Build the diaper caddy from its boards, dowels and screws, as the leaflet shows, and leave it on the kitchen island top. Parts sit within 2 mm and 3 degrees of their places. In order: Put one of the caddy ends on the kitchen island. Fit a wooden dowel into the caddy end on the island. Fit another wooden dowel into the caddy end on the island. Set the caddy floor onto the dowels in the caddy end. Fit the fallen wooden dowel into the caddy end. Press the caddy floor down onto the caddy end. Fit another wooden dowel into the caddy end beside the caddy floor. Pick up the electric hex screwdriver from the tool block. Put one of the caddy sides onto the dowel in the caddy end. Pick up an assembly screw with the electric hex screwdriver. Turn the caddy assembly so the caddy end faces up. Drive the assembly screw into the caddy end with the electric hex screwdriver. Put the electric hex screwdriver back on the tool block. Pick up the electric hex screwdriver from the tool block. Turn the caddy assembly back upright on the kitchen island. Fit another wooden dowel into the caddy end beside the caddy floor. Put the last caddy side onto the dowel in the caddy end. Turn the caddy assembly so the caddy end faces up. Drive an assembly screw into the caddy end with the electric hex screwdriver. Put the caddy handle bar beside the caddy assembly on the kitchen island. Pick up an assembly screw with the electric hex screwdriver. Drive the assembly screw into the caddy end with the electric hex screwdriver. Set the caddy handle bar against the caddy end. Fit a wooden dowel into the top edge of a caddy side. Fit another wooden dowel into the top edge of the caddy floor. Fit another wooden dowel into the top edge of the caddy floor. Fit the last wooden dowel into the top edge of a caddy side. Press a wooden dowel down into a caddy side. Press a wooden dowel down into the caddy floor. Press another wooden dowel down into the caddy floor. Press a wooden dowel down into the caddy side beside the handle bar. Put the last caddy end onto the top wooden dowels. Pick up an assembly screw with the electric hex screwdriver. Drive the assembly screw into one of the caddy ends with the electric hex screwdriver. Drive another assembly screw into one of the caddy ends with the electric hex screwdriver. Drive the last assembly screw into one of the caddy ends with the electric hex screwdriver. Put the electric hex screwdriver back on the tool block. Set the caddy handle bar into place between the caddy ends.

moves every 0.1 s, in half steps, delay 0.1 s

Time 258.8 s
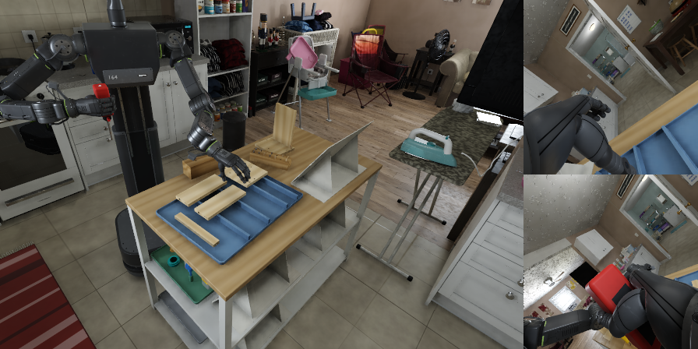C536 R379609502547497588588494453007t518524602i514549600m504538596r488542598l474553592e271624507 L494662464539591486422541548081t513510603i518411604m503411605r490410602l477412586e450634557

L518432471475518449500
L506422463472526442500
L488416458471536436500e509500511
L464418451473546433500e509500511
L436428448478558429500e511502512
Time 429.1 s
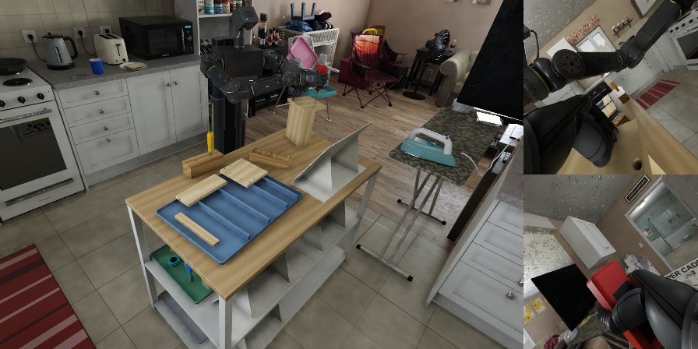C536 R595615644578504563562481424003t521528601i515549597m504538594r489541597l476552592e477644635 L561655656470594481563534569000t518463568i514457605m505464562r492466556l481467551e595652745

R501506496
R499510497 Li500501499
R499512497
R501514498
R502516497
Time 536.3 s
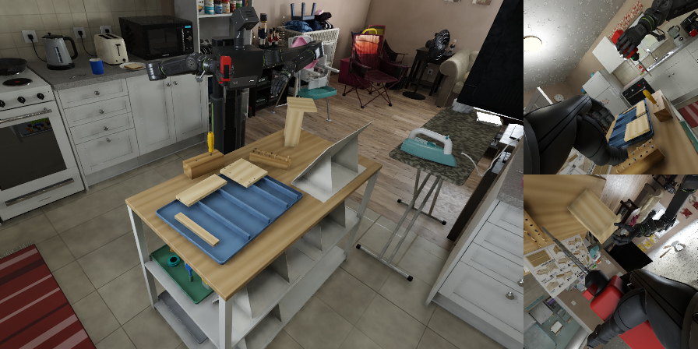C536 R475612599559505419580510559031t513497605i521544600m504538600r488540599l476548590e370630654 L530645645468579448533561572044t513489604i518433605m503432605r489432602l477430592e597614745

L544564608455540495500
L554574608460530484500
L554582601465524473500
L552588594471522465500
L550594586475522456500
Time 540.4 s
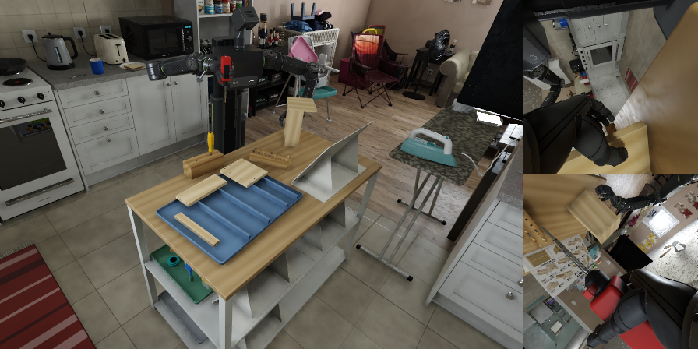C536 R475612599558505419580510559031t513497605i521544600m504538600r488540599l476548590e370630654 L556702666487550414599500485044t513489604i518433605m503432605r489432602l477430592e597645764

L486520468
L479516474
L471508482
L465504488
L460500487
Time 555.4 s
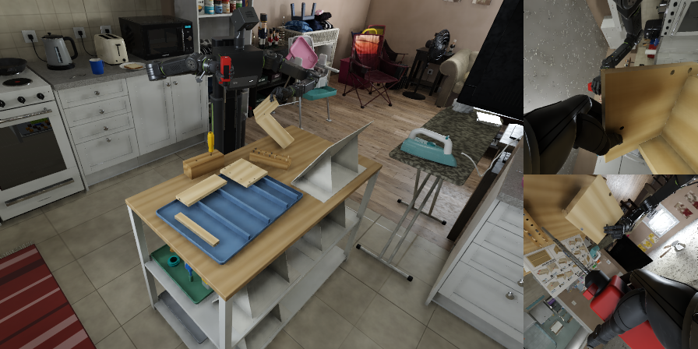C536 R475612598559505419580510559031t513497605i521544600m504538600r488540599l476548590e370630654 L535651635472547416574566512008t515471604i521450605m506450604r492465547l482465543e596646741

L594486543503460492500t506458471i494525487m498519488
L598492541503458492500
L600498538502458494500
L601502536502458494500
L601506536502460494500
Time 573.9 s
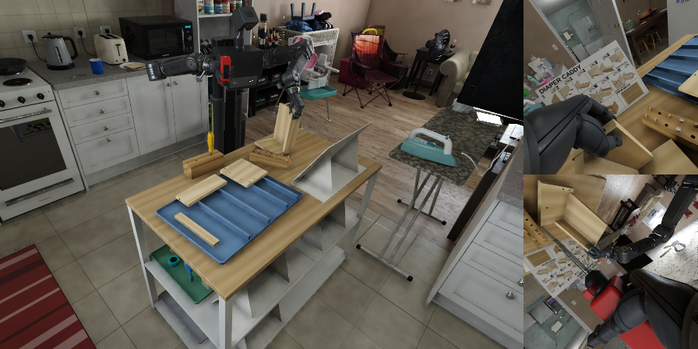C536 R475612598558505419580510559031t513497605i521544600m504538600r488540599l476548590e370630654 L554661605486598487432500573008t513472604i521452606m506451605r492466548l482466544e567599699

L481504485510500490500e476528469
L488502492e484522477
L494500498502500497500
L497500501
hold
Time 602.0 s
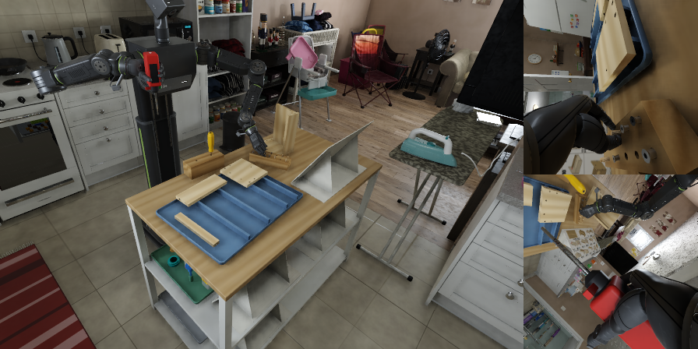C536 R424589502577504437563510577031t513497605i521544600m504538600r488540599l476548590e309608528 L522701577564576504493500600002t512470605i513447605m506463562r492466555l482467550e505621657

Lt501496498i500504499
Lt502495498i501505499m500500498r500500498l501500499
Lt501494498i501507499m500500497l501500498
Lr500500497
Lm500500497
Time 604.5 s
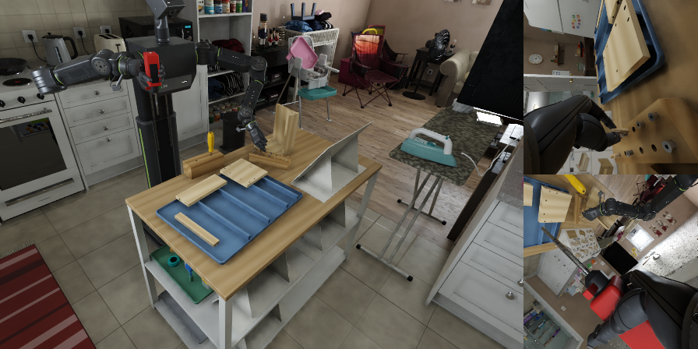C536 R425589502577505437563510577031t513497605i521544600m504538600r488540599l476548590e309608528 L522693578564577504494499600000t512467604i513450605m506463557r492465551l482467546e506613660

L509480592522532520500e501462598
L517500616515538525500e491484630
L523512625502538528500e479498639
L526520627488532524500e470498635
L524524626480526518500e465496617
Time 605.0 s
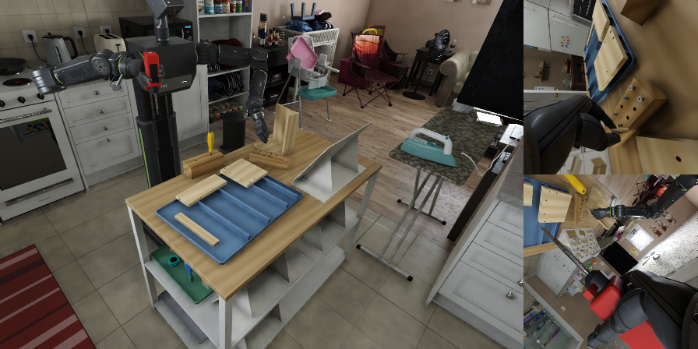C536 R425589503577504437562510577031t513497605i521544600m504538600r488540599l476548590e309608529 L525691597553585499518490598000t512467604i514451604m506463557r492465551l482467546e504609685

L516530625474520509500e457506611
L505536620473514503500
L499534599481506496500
L500524573490500493500
L502518553497496491500
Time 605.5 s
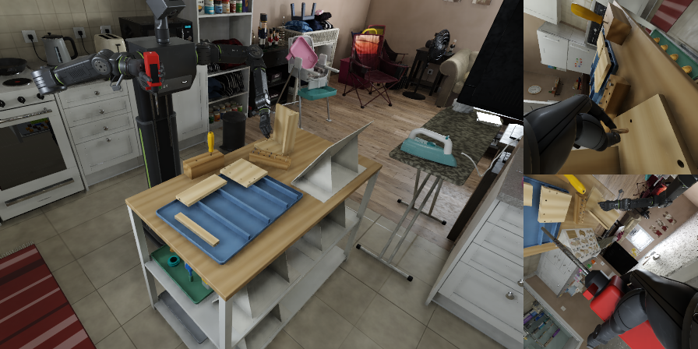C536 R425589503577505437563510577031t513497605i521544600m504538600r488540599l476548590e309608528 L527698621548585479530507595000t512467604i514451604m506463557r492465551l482467546e495614706

L504514544500494490500
L503514541500494490500
L507510546501492488500
L512508550502492487500
L518504551503490485500
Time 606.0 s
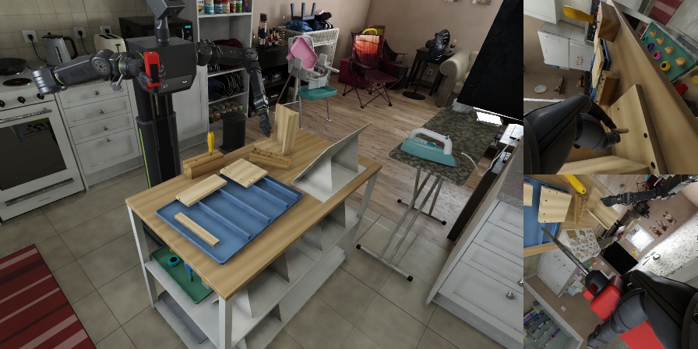C536 R425589502577505437562510577031t513497605i521544600m504538600r488540599l476548590e309608528 L528701630554582480527505596000t512467604i514451604m506463557r492465551l482467546e488619714

L520500545505490486500
L517498539504490488500
L513496526504494491500
hold
hold
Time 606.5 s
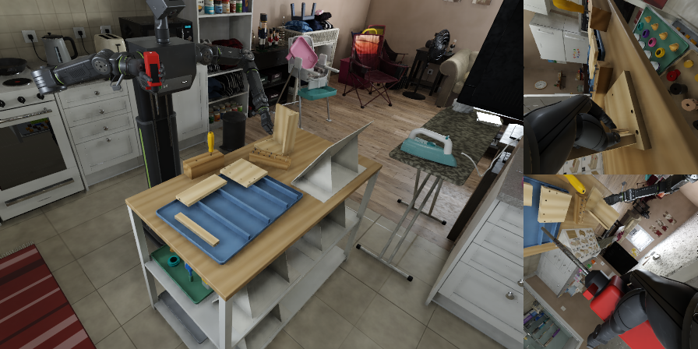C536 R425589503577505437563510577031t513497605i521544600m504538600r488540599l476548590e309608528 L532701638562577486521500598000t512467604i514451604m506463557r492465551l482467546e484620718

hold
hold
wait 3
L496500502
hold
Lt502495499i500503500
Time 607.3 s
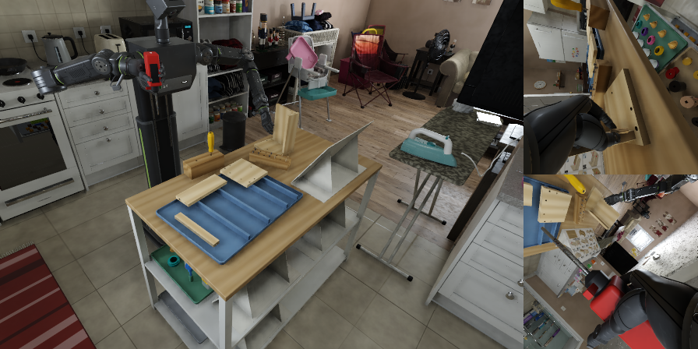C536 R425589503577505437563510577031t513497605i521544600m504538600r488540599l476548590e309608528 L533701639563577487521500598000t512467604i514451604m506463557r492465551l482467546e484620718

hold
hold
hold
L499498502t500497499
hold
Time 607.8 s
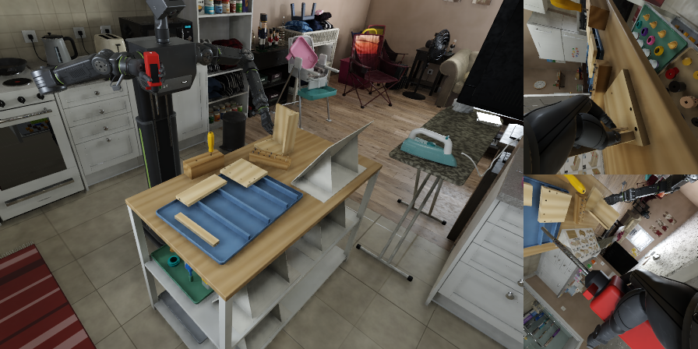C536 R425589503577505437563510577031t513497605i521544600m504538600r488540599l476548590e309608528 L533701639563577486521500598000t513466605i513449605m506463557r492465551l482467546e484620718

hold
hold
Lt500496498i501505498
L499500502499504502500
L501502503499510502500
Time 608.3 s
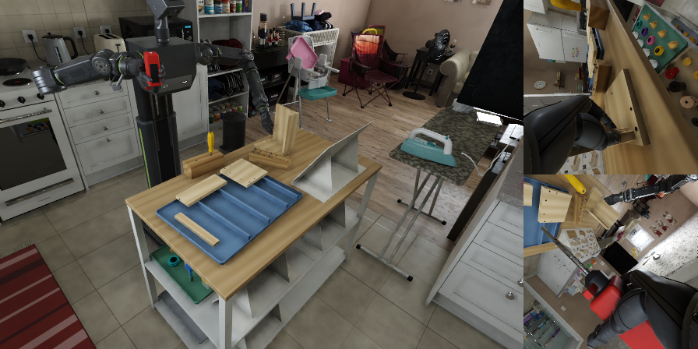C536 R425589503577505437563510577031t513497605i521544600m504538600r488540599l476548590e309608528 L533701638562577486522500598000t513467604i514451605m506463557r492465551l482467546e484620718

L503504502498518503500
L505506503499522504500
L505506506498520506500
L504508508499516504500
L500510507499512504500
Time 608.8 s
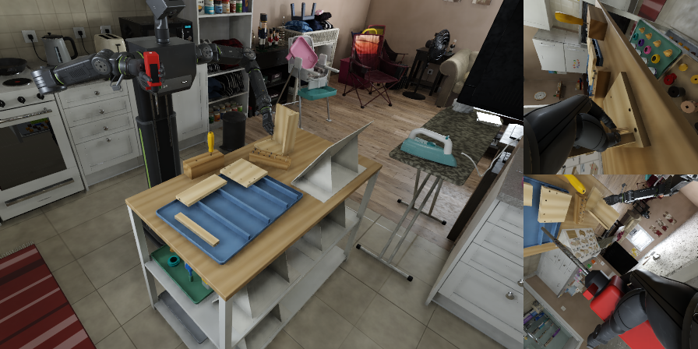C536 R425589502577505437563510577031t513497605i521544600m504538600r488540599l476548590e309608528 L534702638558578477534502594000t513467604i514451605m506463557r492465551l482467546e487618716

L499510504t499495499i500504499
hold
hold
hold
hold
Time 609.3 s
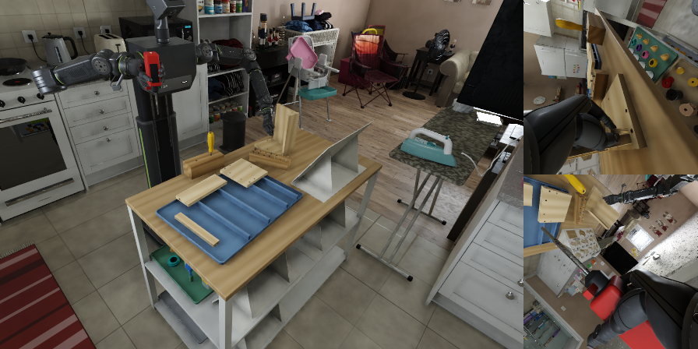C536 R425589502577505437563510577031t513497605i521544600m504538600r488540599l476548590e309608528 L534704639556579476537502593000t512466604i513450605m506463557r492465551l482467546e487619715

hold
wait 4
L498502503495502497500
L497504505491502492500
L495506507486502488500
L497504508486500485500
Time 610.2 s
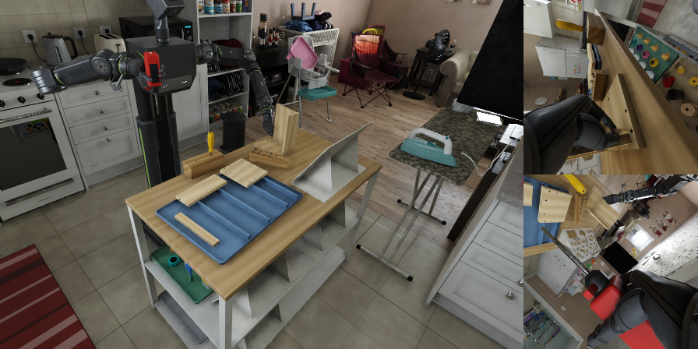C536 R425589502577505437563510577031t513497605i521544600m504538600r488540599l476548590e309608528 L533704639558577473538504592000t512466604i513450605m506463557r492465551l482467546e486621716

L497504508487500486500e491512506
L498502506491500489500e491510506
hold
hold
hold
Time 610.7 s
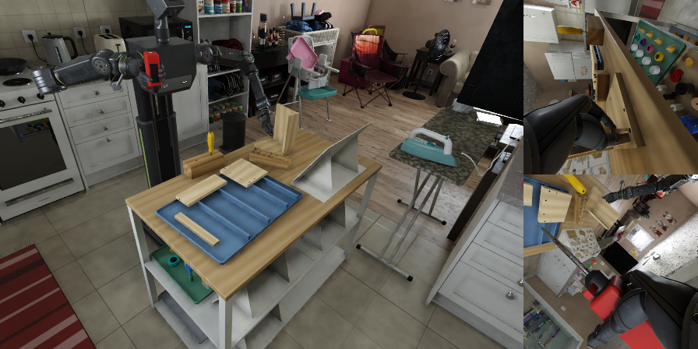C536 R425589503577505437563510577031t513497605i521544600m504538600r488540599l476548590e309608528 L533705640563570467539508592000t512466604i513450605m506463557r492465551l482467546e484623717

L499498502
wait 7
L499500502
L497502501
L497504501
L497506501
hold
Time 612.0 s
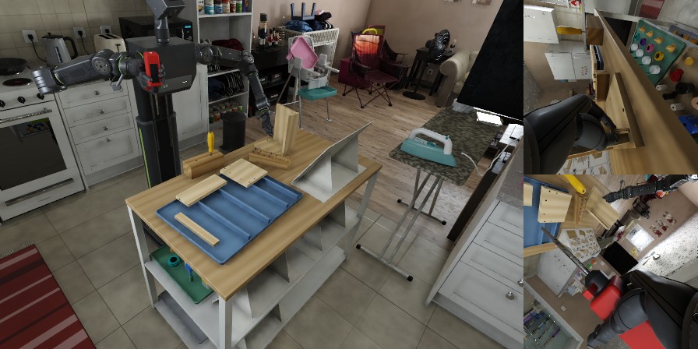C536 R425589503577505437563510577031t513497605i521544600m504538600r488540599l476548590e309608528 L533705639563570467539508592000t512466604i513450605m506463557r492465551l482467546e484624717

L499504502
hold
L502500501
hold
L503500499
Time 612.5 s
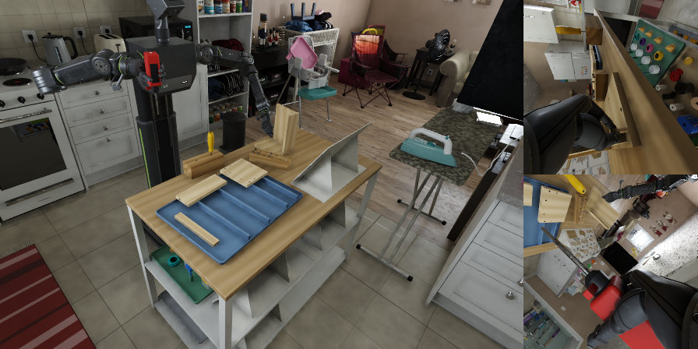C536 R425589503577505437563510577031t513497605i521544600m504538600r488540599l476548590e309608528 L534706639563570467539508592000t512467605i513451605m506463557r492465551l482467546e484624717

hold
hold
L500500500
hold
hold
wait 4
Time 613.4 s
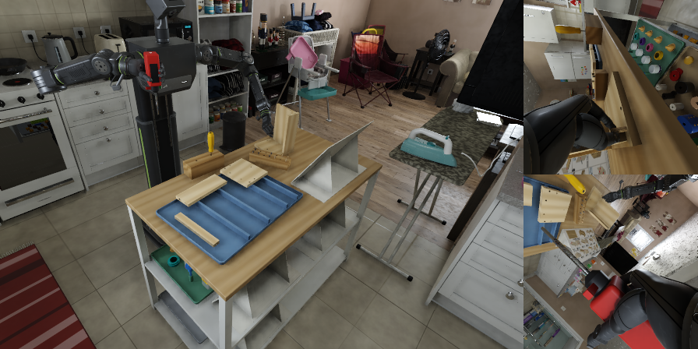C536 R425589503577505437563510577031t513497605i521544600m504538600r488540599l476548590e310608528 L534706639564570467539508592000t512466604i513451605m506463557r492465551l482467546e484625716

hold
L499502502
L499506502
L499508502
L497508501t502496499
L497506501
hold
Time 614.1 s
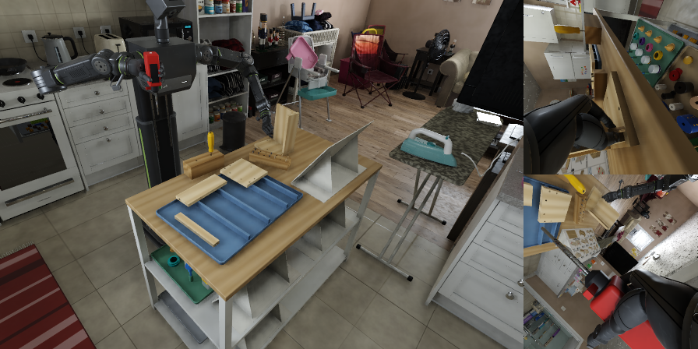C536 R425589502577505437563510577031t513497605i521544600m504538600r488540599l476548590e310608528 L534707639564570467539508592000t512466604i513451605m506463557r492465551l482467546e484626716

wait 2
Lt501497499
Lt500499500i500501500
Lt500501500i500499500
Li500498500
Lt501502500i500498500
Lt501503500i500497500
Lt501508500i500494500m500500501r500500501l500500501
Lt500510500i499494500m500500502r500500502
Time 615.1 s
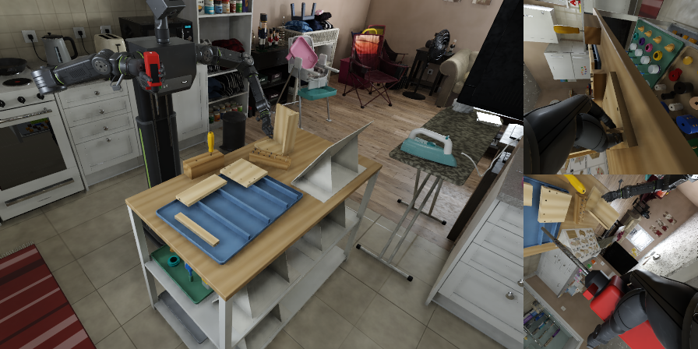C536 R425589503577505437563510577031t513497605i521544600m504538600r488540599l476548590e309608528 L534708639563570467539508592002t512470605i513447605m506463557r492465552l482467546e484626716

Lt500508500i499496500l500500502
Lm500500502
Lr499500502
Lm499500502l500500501
Ll500500501
Lm500500502r500501501l500500501
Lm500500502l500500501
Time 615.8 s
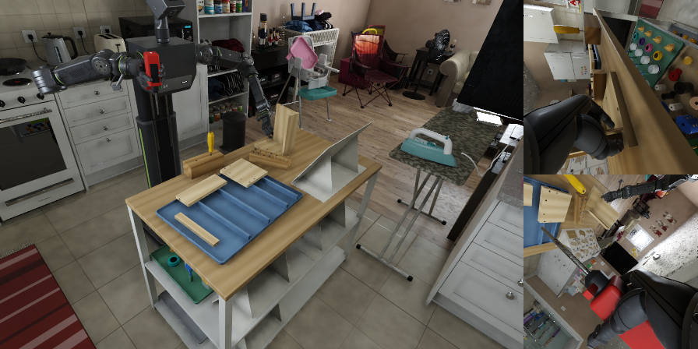C536 R425589503577505437563510577031t513497605i521544600m504538600r488540599l476548590e309608528 L534708639563570467539508592012t512478605i513443605m505464562r491466555l482467549e484626716

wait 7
L496496502
L496492502
L493490503
hold
hold
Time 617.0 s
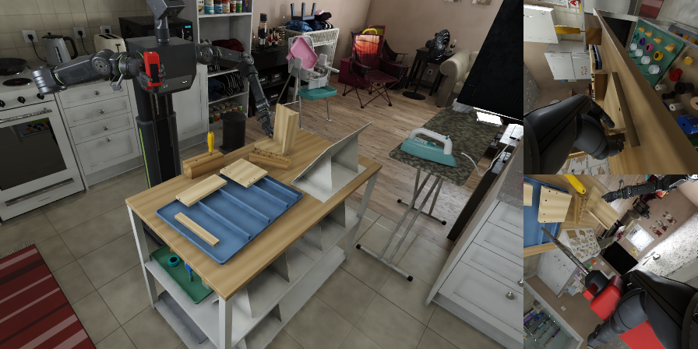C536 R425589503577505437563510577031t513497605i521544600m504538600r488540599l476548590e309608528 L533707639563570467539508592012t512478605i513443605m505464562r491466555l482467549e484625717

hold
L499498502
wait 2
Lt500495500i500504500l501501501
hold
Lt500495500
Lt500495500i500504500
Lt500495500i500504500
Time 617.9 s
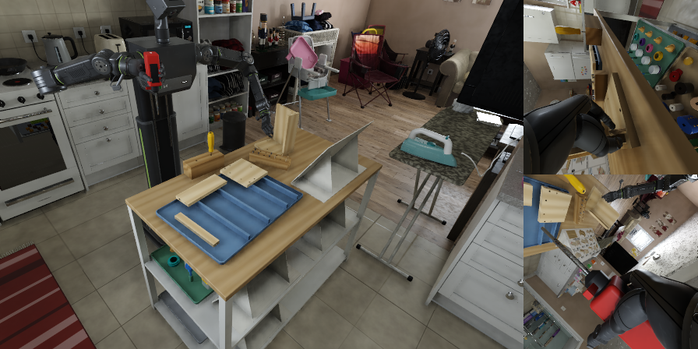C536 R425589503577505437563510577031t513497605i521544600m504538600r488540599l476548590e309608528 L533706639563570467539508592005t512473605i513447605m505464562r491466556l482467550e484625717

Lt500495500
Lt500495500i500504500
Lt500495500i500504500
Lt500500499i500503500
Lt501495498i501504498l500500499
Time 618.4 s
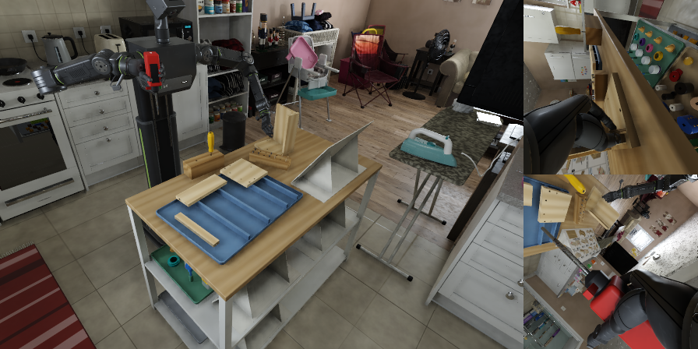C536 R425589503577505437563510577031t513497605i521544600m504538600r488540599l476548590e309608528 L533706639563570467539508592000t512468605i513451606m505463562r491466556l482467550e484624717

Lt501490496i501508496m500500498r500500498l500500498
Lt502487495i502511495m500500497
Li502510496r500500497l501500498
Lm500500497l501500498
Lm500500497r500500498
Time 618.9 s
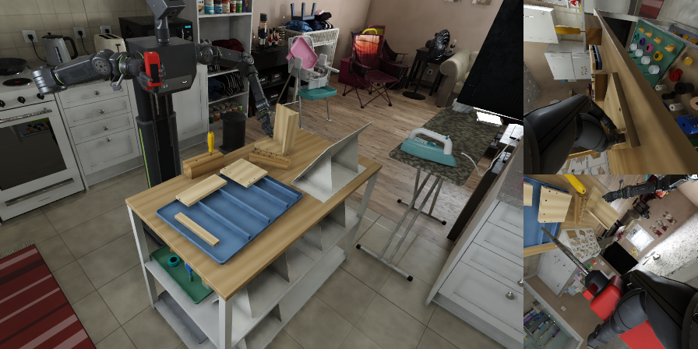C536 R425589503577505437563510577031t513497605i521544600m504538600r488540599l476548590e309608528 L534707639563570467539508592000t512466604i514452605m505463560r492466553l483467548e484625717

Lr500500498l500500498
hold
Lm500500497r500500498l500500498
hold
L496502502r500500498l500499498
L496506502m500500498r500499498
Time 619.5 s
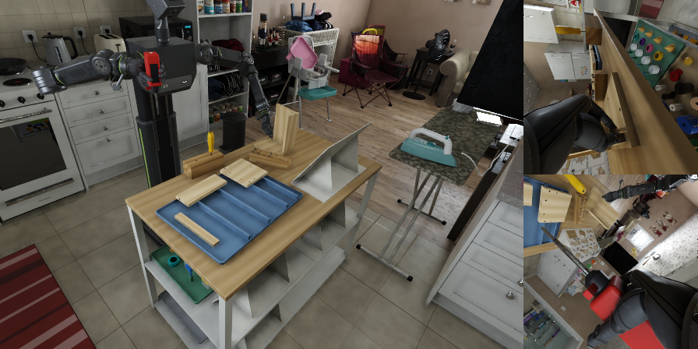C536 R425589503577505437563510577031t513497605i521544600m504538600r488540599l476548590e309608528 L533707639563570467539508592000t512466604i514451605m505463555r492467550l482467545e484625717

L497508501
L499510502
L499510502
Lt503490497m500499499r500499499l500499499
L496506502
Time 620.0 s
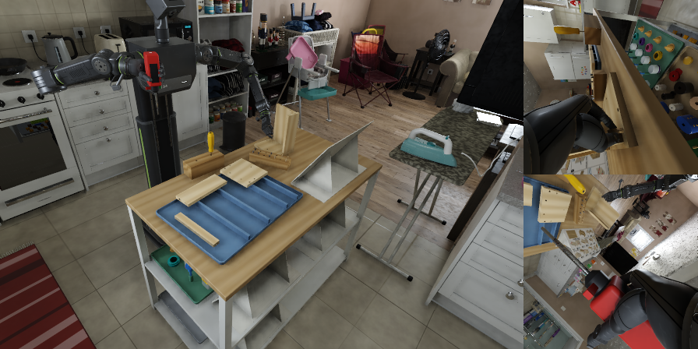C536 R425589503577505437563510577031t513497605i521544600m504538600r488540599l476548590e309608528 L534708639564570467539508592000t511466603i514452605m505463554r492466548l482466544e484626716

hold
hold
Lt505490497r500499499
hold
hold
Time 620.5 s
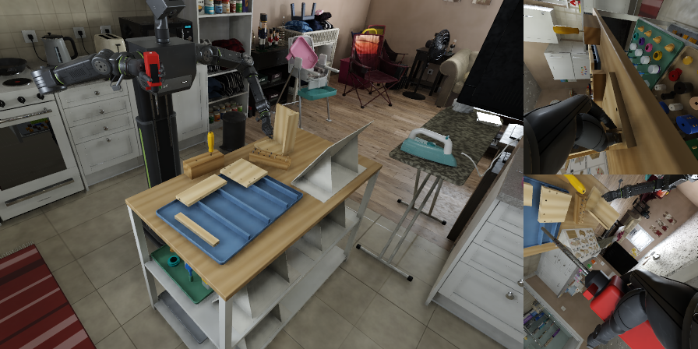C536 R425589503577505437563510577031t513497605i521544600m504538600r488540599l476548590e309608528 L534708639564570467539508592000t511466604i514452605m505462553r492464547l482465543e484626716

hold
hold
L499498502500500500500
Lt506490496
hold
hold
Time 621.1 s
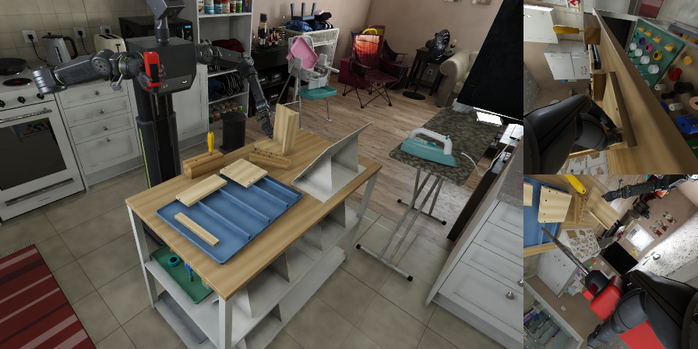C536 R425589503577505437563510577031t513497605i521544600m504538600r488540599l476548590e309608528 L534708639564570467539508592000t512465604i514452605m505462553r492464547l482465543e484626716

hold
L499498502
hold
hold
hold
Lt503493498i501508498
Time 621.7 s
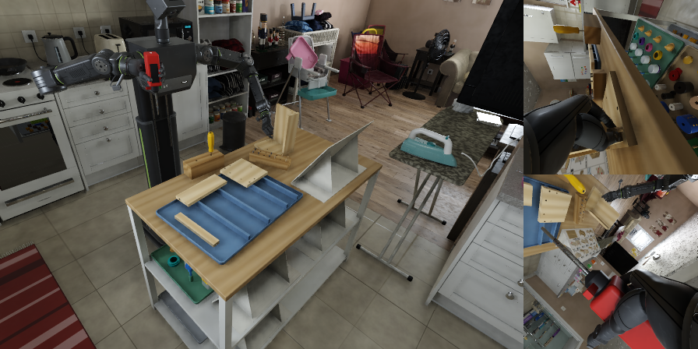C536 R425589503577505437563510577031t513497605i521544600m504538600r488540599l476548590e309608528 L534708639564570467539508592000t513465604i514452605m505462553r492464547l482465543e484626716

Lt501497499i500503499
Lt500501500i500499500
Lt500501500
Lt500502500i500498500
Lt501502500i500498500
Lt501507500i500494500m500500501r500500501l500500501
Lt500509500i499493500m500501504r500500503l500500502
Lt500508500i499495500m500501503r500501503l500501503
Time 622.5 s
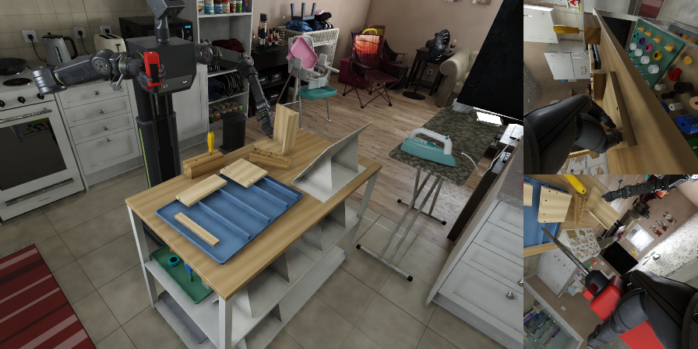C536 R425589503577505437563510577031t513497605i521544600m504538600r488540599l476548590e309608528 L534708639564570467539508592003t513470604i514447605m505462553r492464547l482465543e484626716

Lt499506500i499498500m500501506r500502505l501502505
Lm500500506r500501503l500501503
Lm500500505r499500503l500500503
Lm500500503r500500503l500500501
Lr500500502l500500501
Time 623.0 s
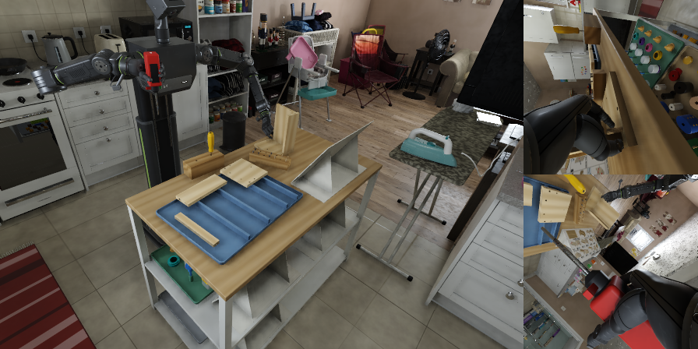C536 R425589503577505437563510577031t513497605i521544600m504538600r488540599l476548590e309608528 L534708639564570467539508592012t512478604i513443605m505463561r492466553l482467548e484626716

Lm500500501l500500501
Lr500500501
hold
Ll501500501
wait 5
L482492509
L466480518
L449462528
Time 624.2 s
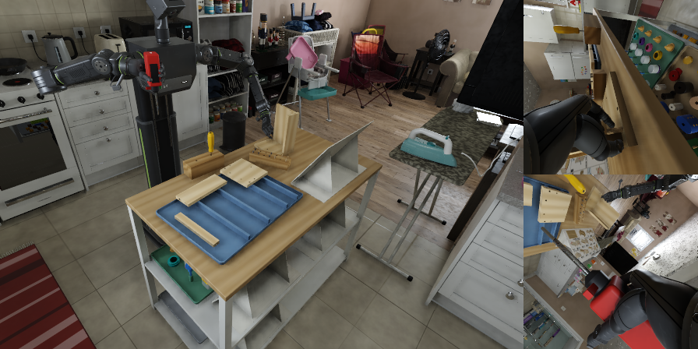C536 R425589502577505437563510577031t513497605i521544600m504538600r488540599l476548590e309608528 L533707640564570467539508592012t512478604i513443605m506464562r492466555l482467550e483624718

L441444529
L437430527
L440428524
L454436521
L467450519
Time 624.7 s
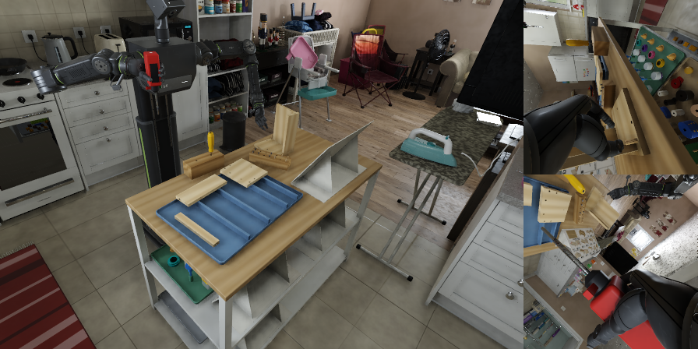C536 R425589503577504437563510577031t513497605i521544600m504538600r488540599l476548590e309608528 L521695645564570467539508592012t512478604i513443605m506464562r492466555l482467550e488599715

L483470515
L492484509
hold
hold
hold
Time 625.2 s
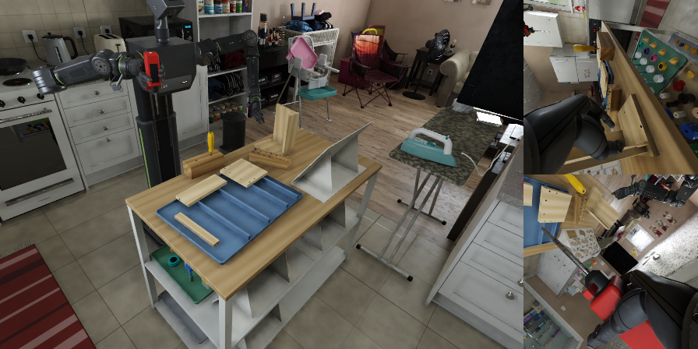C536 R425589503577505437563510577031t513497605i521544600m504538600r488540599l476548590e309608528 L518690647564570467539508592012t512478604i513443605m506464562r492466555l482467550e489593713

hold
Lt500504501i500495501m500500504r500501501
Lt500513502i500485502m499497518r500504510l500501503
Lt500524501i502475501m497479536r498491534l500501521
Lt501528499i503476499m496459538r497461546l497481538
Lt501522497i505482497m499451525r497445536l493452535
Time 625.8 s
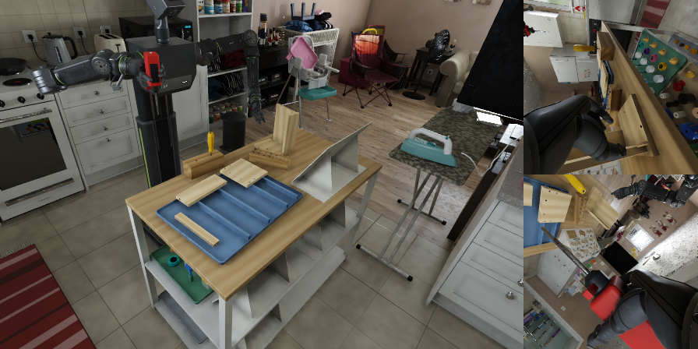C536 R425589503577505437563510577031t513497605i521544600m504538600r488540599l476548590e309608528 L518690647564570467539508592042t512494606i513424607m504456589r491467577l483470562e489593713

Lm501468509r499452515l493445516
Lm501481501r501474500
Lr501490498l500487495
Li500499500l501495497
hold
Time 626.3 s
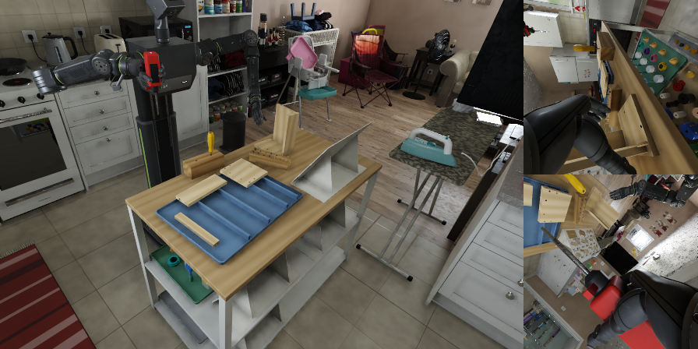C536 R425589503577505437563510577031t513497605i521544600m504538600r488540599l476548590e309608528 L518690647564570467539508592081t513511603i518411604m503411606r490411602l476415587e489593713

hold
hold
hold
Le505496493
Le514490480
Le522484469
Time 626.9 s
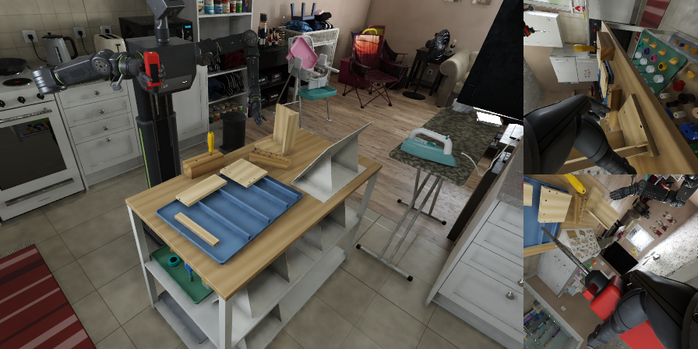C536 R425589503577505437563510577031t513497605i521544600m504538600r488540599l476548590e309608528 L518690648564570467539508592081t513511603i518411604m503410606r490410602l477412586e489592712

Le526482459
L492504490499498509500e523490463
L483514471500496522500
L483522454500488539500
L493528444502478553500e511532495
